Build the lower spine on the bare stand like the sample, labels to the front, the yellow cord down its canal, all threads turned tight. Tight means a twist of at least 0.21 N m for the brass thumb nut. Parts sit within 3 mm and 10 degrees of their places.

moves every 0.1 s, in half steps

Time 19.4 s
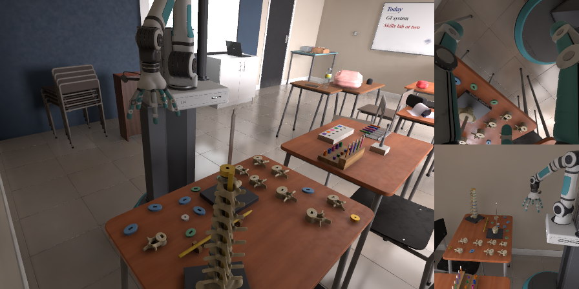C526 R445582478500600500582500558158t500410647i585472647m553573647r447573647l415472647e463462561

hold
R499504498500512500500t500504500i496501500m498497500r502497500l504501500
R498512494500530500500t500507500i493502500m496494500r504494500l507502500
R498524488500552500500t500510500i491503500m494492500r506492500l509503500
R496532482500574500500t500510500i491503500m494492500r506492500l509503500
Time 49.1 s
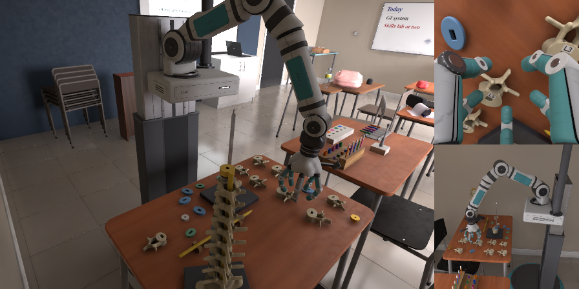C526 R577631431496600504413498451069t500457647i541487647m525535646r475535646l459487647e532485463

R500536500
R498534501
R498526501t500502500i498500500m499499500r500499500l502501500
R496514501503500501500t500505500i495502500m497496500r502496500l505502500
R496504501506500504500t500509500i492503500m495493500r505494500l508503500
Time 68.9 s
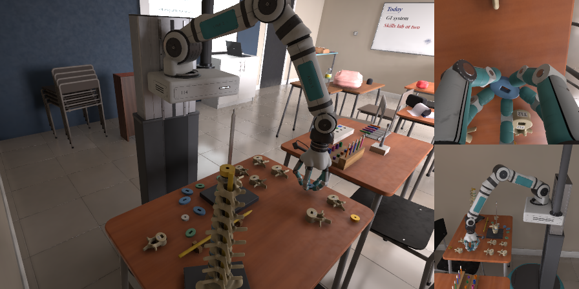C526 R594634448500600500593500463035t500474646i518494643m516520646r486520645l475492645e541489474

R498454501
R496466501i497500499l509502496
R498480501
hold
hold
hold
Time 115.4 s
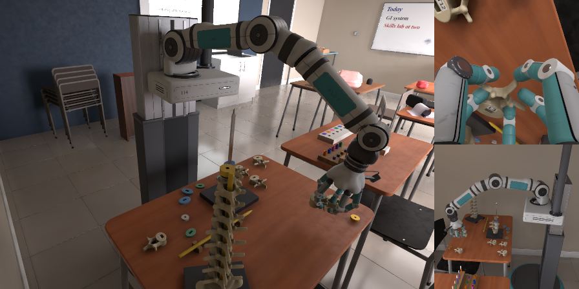C526 R593623407482598509430494429039t500472643i526491643m514519642r486527644l473486645e536507455

R450412515503510501500
R443400518503512501500
R437398519501512502500
R432398519501512502500
R429402520503512501500
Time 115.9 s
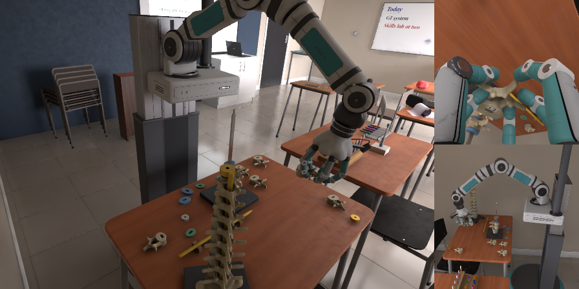C526 R578598411482598511423493436039t500472643i526491643m514519642r486527644l473486645e525479460

R423406522503512501500
R417410524501512502500
R414416527501512502500
R410422529503512501500
R408424527503512501500
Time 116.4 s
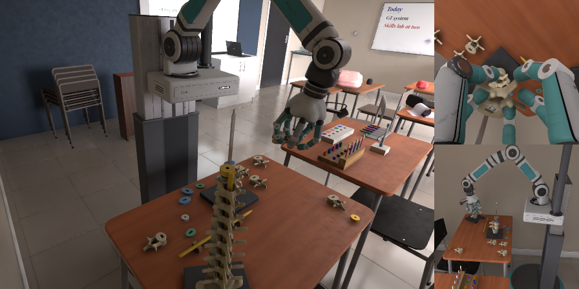C526 R556575418484598514417494445039t500472643i526491643m514519642r486527644l473486645e507456470

R405426526501512502500
R404426529501512504500
R406428528503512503500
R412432526503512501500
R421442523503510501500
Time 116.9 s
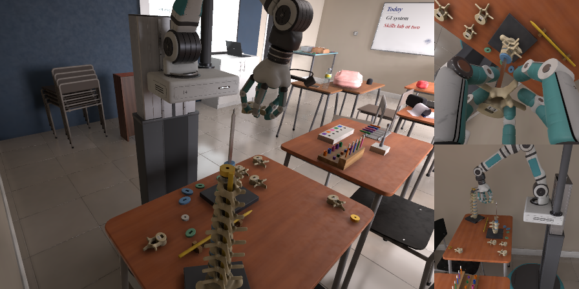C526 R532557425485598516411494455039t500472643i526491643m514519642r486527644l473486645e488443484

R442476516501508504500
R467508509
R486518503
R496514499
R498510501
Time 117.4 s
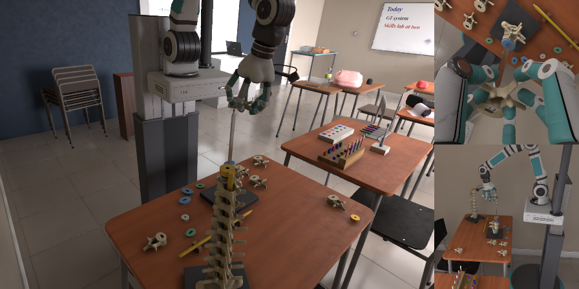C526 R524556427484597517410493458039t500472643i526491643m514519642r486527644l473486645e484441487

R496506501
R496504501
R498504501
hold
hold
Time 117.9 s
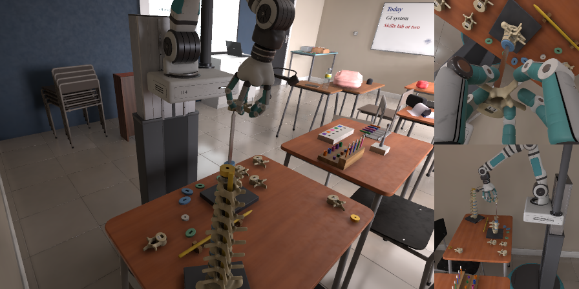C526 R524558428484597517410492458039t500472643i526491643m514519642r486527644l473487645e484442486

hold
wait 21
R496510501
R496520501
R496526501
R498528501
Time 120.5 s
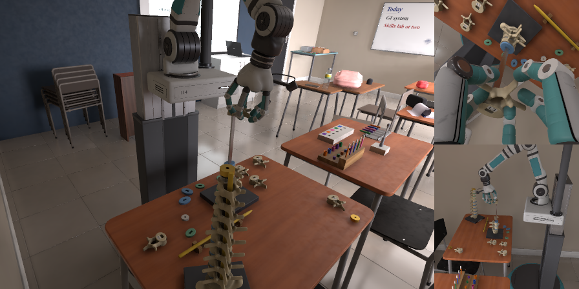C526 R524563428484597517410492458039t500472643i526491643m514519642r486527644l473487645e486442485

R498544501
R498564501
R498582501
R498594501
R496600501
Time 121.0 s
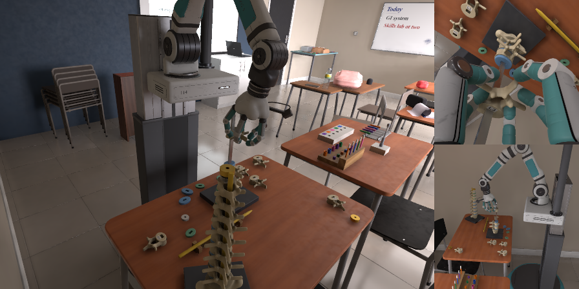C526 R524583428484597518410492458039t500472643i526491643m514519642r486527645l473486645e492448475

R496598501
R496588501
R496572501
R498552501499500498500
R498536501m500501500r502492497l506506497
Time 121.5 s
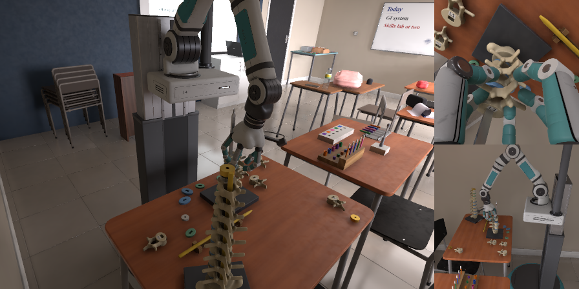C526 R524604428484597518410493458039t500472643i526491643m514519642r486527645l473486645e501457463

R499518498t500497501i501500500m503504502r499496499l502504499
R501504496t500490502i509497502m508511503r494503501l493501501
R502496495t500486503i514496503m511514504r491507502l488499502
R502496495i513496503m509512503r490507502l487500502
R503498497r492505501l490500501
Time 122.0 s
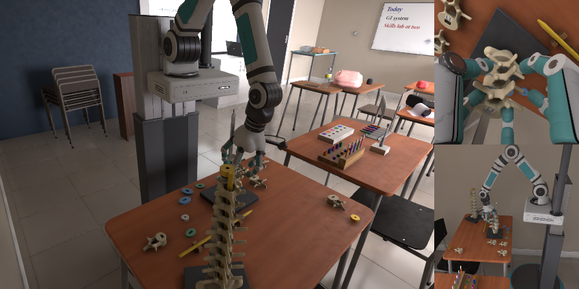C526 R525605426484597518410493458066t500458646i539488646m524533646r477534646l461486647e502459461

R503498497r496502500l496500500
R502498495l499500500
R502500495
hold
hold
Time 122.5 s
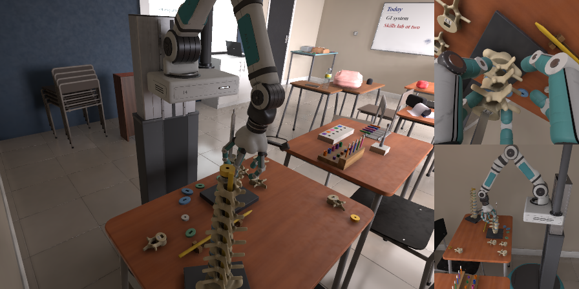C526 R526605425484597518410493458070t500457647i541487647m525534647r474535646l459486647e503460461

hold
R498478501
R499458496t500502500i498500500m499499500r501499500l502501500
R512450479500502500500t500505500i495501500m497496500r503497500l505502500
R519454457500504500500
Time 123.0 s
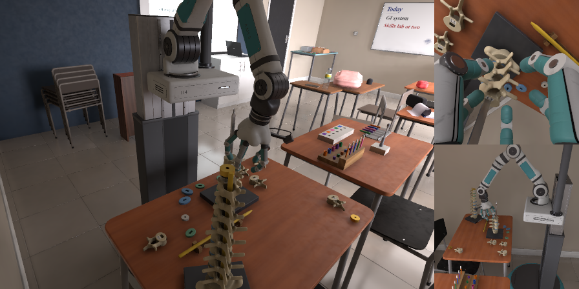C526 R528597422484597518409493459065t500461647i538487647m524533647r476533646l462488647e501457463

R487460437496516501500t500505500i495502500m497496500r503496500l505502500
R442464423492528501500t500505500i495502500m497496500r502496500l505502500
R415464417489534499500r502496500
R410468421487536500500t500501500i499500500m499499500r500499500l501500500
R405480431487542500500t500504499i494502498m496495498r503496499l506502498
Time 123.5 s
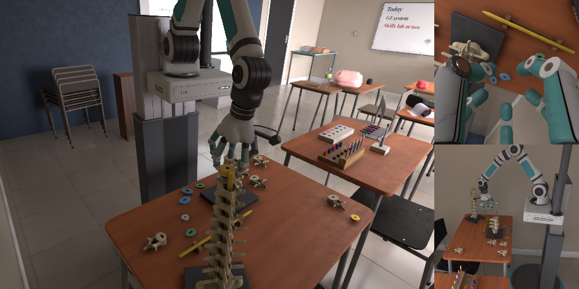C526 R511588402489598513401491486054t500466647i533489647m521528647r479529646l467489647e491455460

R402494449487550500500t500500501i499500500m499499500r501499500l501500500
R411528494485554499500t500499500
R429560541485554499500r500500501
R453578573489548499500
R470582586491540499500i501500500
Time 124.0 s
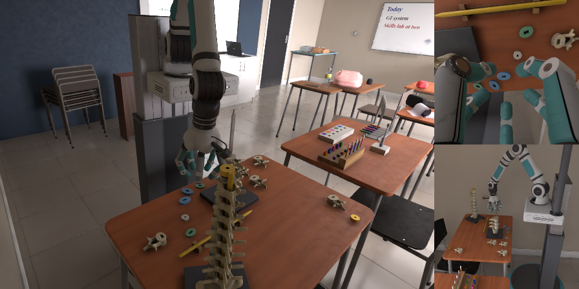C526 R492601407495600506406493534052t500465646i532490647m520527647r480528647l468490647e482454459

R478582590492536496500t500501500
R478580590492534496500
R479576586492534496500
R481570580494532496500
R485552560495524498500
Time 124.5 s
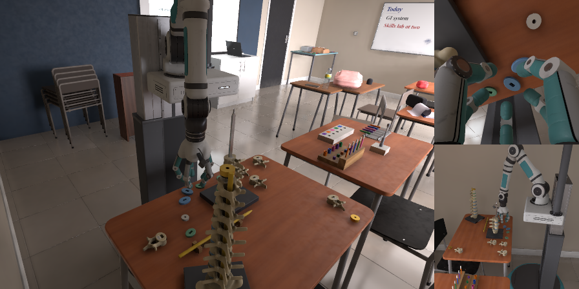C526 R487622429499600501421499561051t500466646i532490647m520527647r480528647l468490647e482459452

R488534540497514499500
R494516521
R496504508500502500500
hold
hold
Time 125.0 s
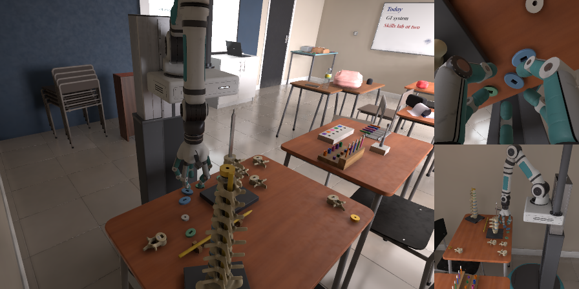C526 R486625433500600500424500565051t500466646i532490647m520527647r480528647l468490647e482462449

hold
hold
R501500502
R503500501
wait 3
B496499500
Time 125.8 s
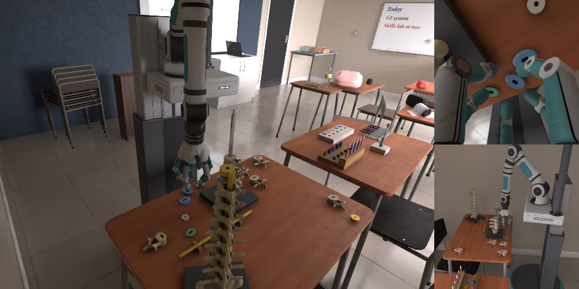C526 R487625433500600500424500565051t500466646i532490647m520527647r480528647l468490647e483462449

B486498500
B477496500
B477496500
B487498500
hold
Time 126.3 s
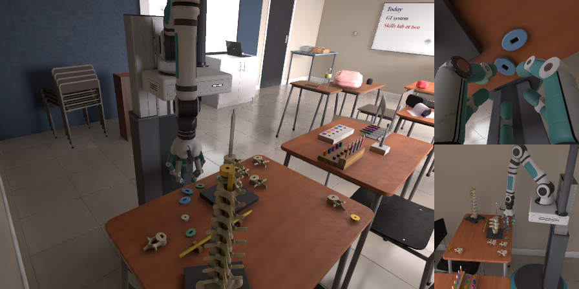C526 R480625440500600500424500565051t500466646i532490647m520527647r480528647l468490647e477462455

hold
hold
hold
hold
hold
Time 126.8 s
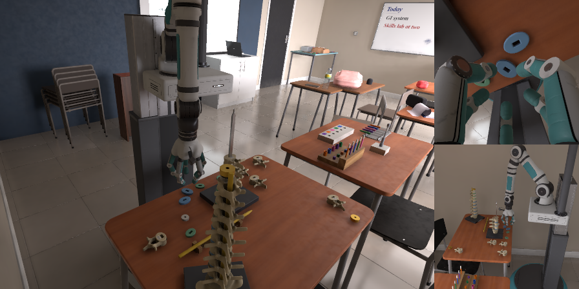C526 R481625439500600500424500565051t500466646i532490647m520527647r480528647l468490647e477462455

hold
hold
R498510501
R499520503
R499522503
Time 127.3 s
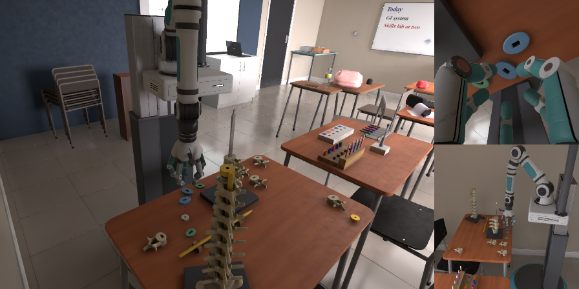C526 R481628439500600500424500565051t500466646i532490647m520527647r480528647l468490647e477464453

R501520502
R498512501
hold
hold
R499498503
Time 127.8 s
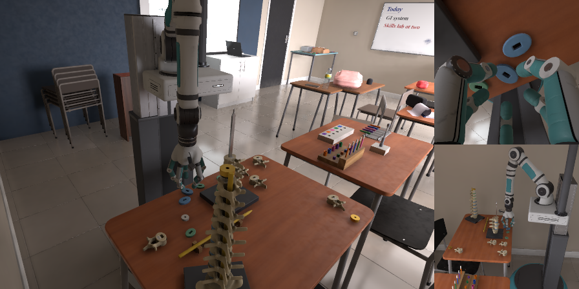C526 R481630439500600500424500565051t500466646i532490647m520527647r480528647l468490647e478467451

R499500503
R499512503
R499524503
R499532503500502500500
R498532501
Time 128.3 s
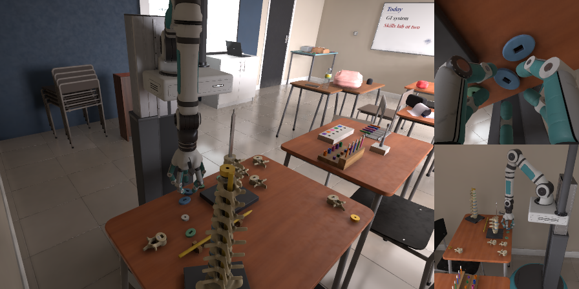C526 R481636439500600501424500566051t500466646i532490647m520527647r480528647l468490647e479471447

R497528503
R498524501
R498514501
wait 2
Rt500501500i499500500m499499500r501499500l501501500
Rt500505500i495501500m497496500r503496500l505502500
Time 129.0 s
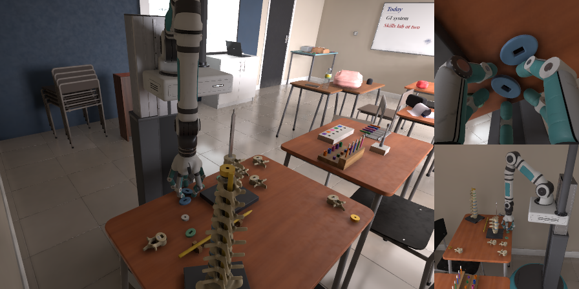C526 R481640439500600500425500566051t500467646i532490646m519527647r480527647l468490646e479476444

Rt500508500i492503500m495493500r505493500l508503500
Rt500505500i490503500m497496500
Rt500505500i495502500m497496500
Rt500502500m500499500l501500500
Rt500503499i497501498m496495498r503497498l505501498
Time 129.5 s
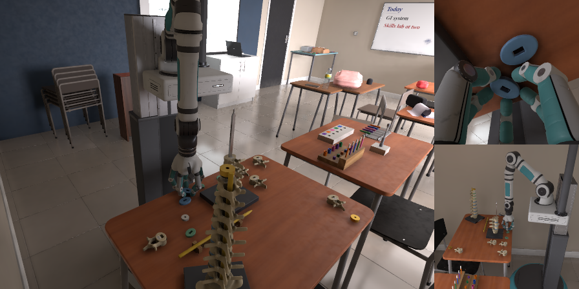C526 R481640439500600500424500566038t500474647i524492647m516523647r484521647l474492647e479476444

Rt500506497i493502496m494491495r506493496l510503496
Rt500508496i490503495m492489494r507491494l513504494
Rr506492495
R499498503i496502498m491491495r504493496l510503495
R499486503
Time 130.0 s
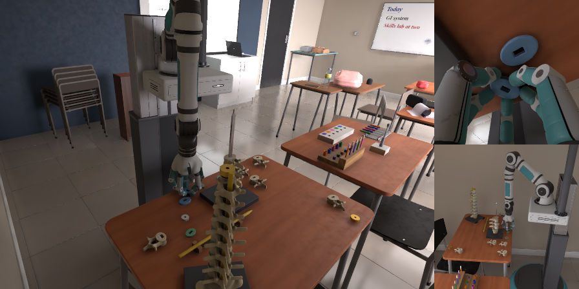C526 R481640439500600500424500566035t500474646i518494644m516521646r486519645l476493646e479476444

R499472503
R499458503
R498452501
R498456501
R500466500
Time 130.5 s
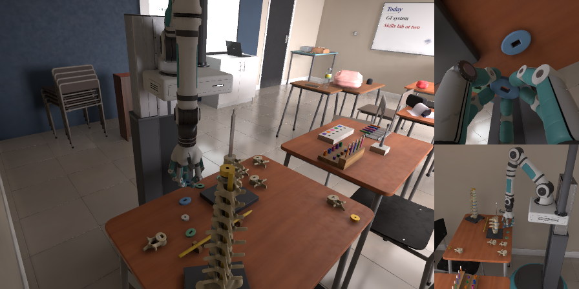C526 R481630439500600500424500566035t500474646i518494644m516521646r486519645l476492646e478466451

R501482502
Rt500508496i496501498m490492494r504493497l511502495
R498498501
hold
hold
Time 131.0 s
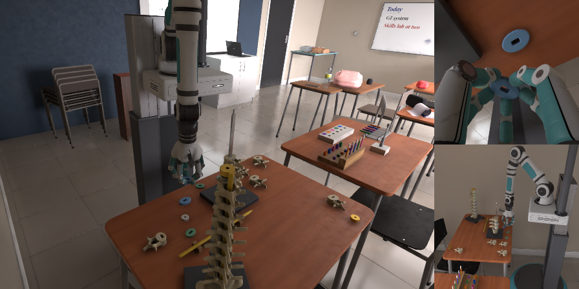C526 R481628439500600500424500566035t500474646i518494643m515521646r485519646l476492646e477464453

R503480501500492500500
R508458499500484500500
R515430499500474500500
R519408500500464500500
R523392499499458498500
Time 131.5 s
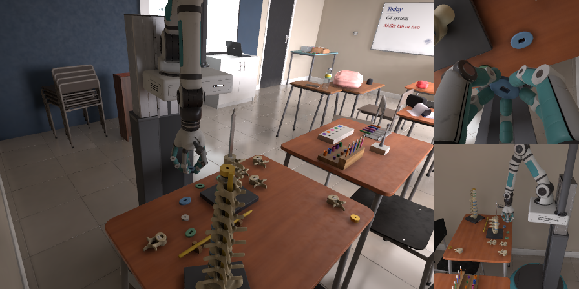C526 R484614439500600500414500550035t500474646i518494643m515521646r485519646l476492646e476453466

R525386498500456500500
R527386497500456500500
R527386497502456499500i497500499m491491495r505494497l511503495
R525384498502454499500
R526384495502454499500
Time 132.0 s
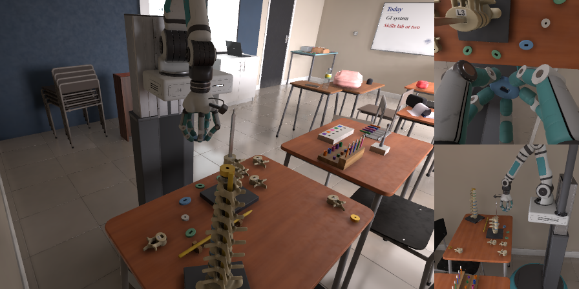C526 R491583438500600500401500511035t500474646i518494643m515521646r485519646l476492646e470440496

R528384497502456499500
R534388495502456499500
R550396491500460500500
R566410490500466500500
R581438489502476499500
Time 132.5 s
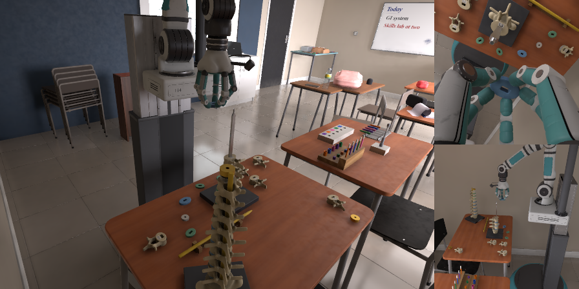C526 R503555437500600499404500473035t500474646i518494644m515521646r485520646l476492646e464437513

R583468489502486499500
R560498490
R530516496
R508514499
hold
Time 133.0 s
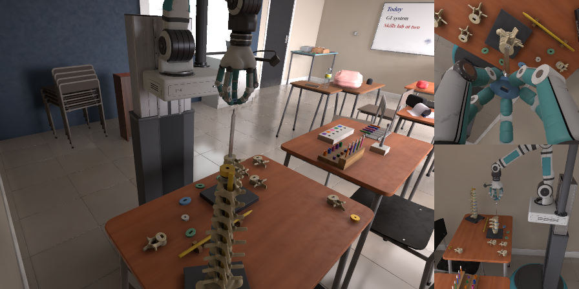C526 R517553435500600500406500467035t500474646i518494644m515521646r485519646l476492646e468438507

hold
hold
Ri496499498
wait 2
R496500499
hold
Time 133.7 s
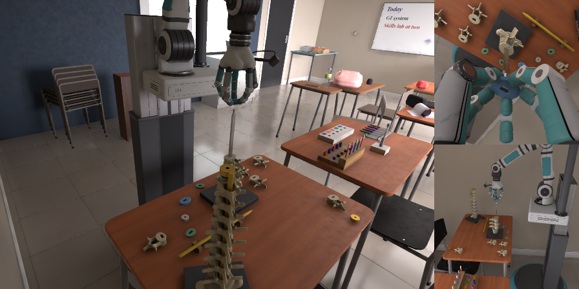C526 R516553435500600500406500467035t500474646i518493643m515521646r485519646l476492646e468438507

hold
hold
R499506498
R501512497i497501499
R499514498
R497512499
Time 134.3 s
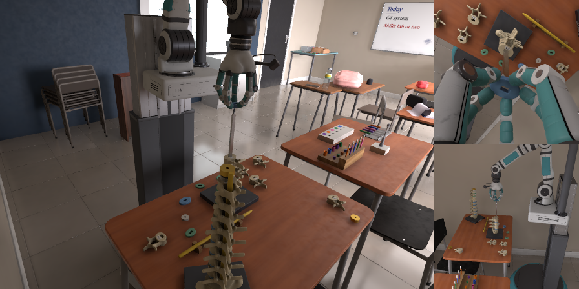C526 R517556435500600500406500467035t500474646i518494643m515521646r485519646l476492646e469438506

R498510501
R498508501
R498504501
hold
hold
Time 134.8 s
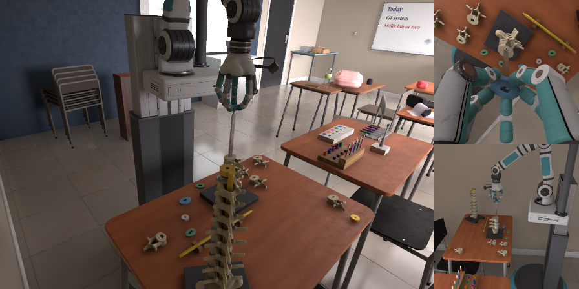C526 R517558435500600500406500467035t500474646i518494643m515521646r485520646l476492646e470438505

R498510501
R496522501
R496526501500498500500
R497526499
R497530499503500501500
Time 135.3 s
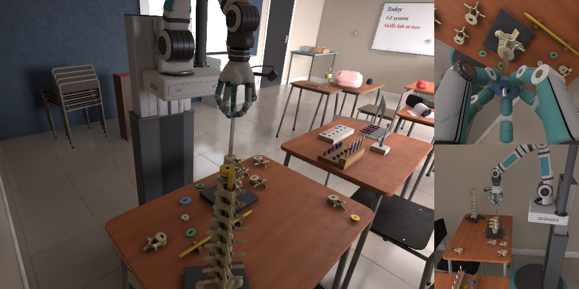C526 R517564435500600500406500466035t500474646i518494643m515521646r485520646l476492646e471439502

R497534499506500506500
R501538497519500519500
R504544494534500531500
R505550490542500536500
R506554492543500538500
